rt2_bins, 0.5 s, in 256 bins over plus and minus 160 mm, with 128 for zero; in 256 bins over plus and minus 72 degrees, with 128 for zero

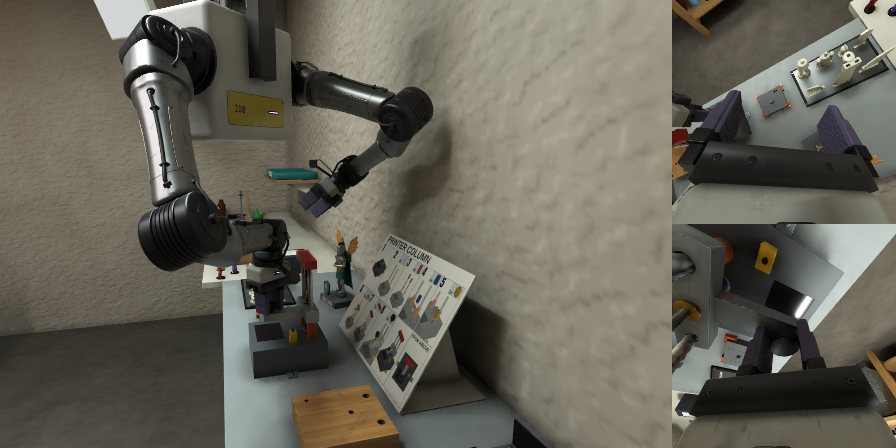R 145 -55 136, 0 0 -100, -18 -98 0, 32. L 57 278 322, -65 -40 -64, -20 91 -37, 94. Camera 725 -807 505, -46 87 -18, 88 47 0

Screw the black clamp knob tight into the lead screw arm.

0 128 129 127 129 128 67 189 128 128 128 128 128 128 0
